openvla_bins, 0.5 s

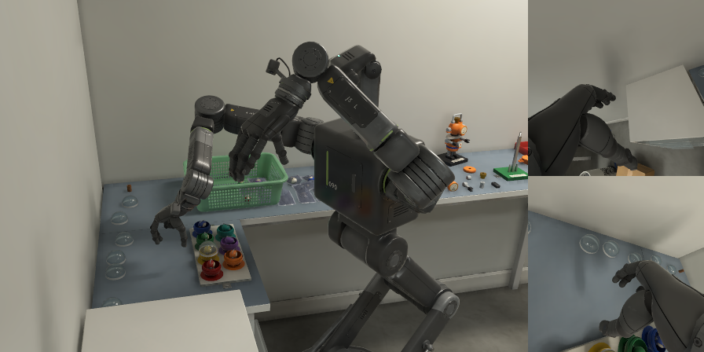R -277 193 1620, 5 90 44, -94 -11 33, 68, tips 15 5 124, 24 88 125, 6 88 125, -10 41 65, -21 40 59. L -9 -21 1081, 0 91 42, 84 -23 49, 96, tips 15 12 123, 21 -106 124, 4 -106 125, -13 -107 122, -28 -104 102. Base. Camera 952, 0 -91 -42

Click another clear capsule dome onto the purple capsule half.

44 136 110 127 149 143 182 128 128 128 128 128 128 128 128 128 128 127 129 128 128 128 128 128 128 128 128 128 255 128 128 128 128 128 128 128 128 128 128 128 128 128 128 128 128 128 128
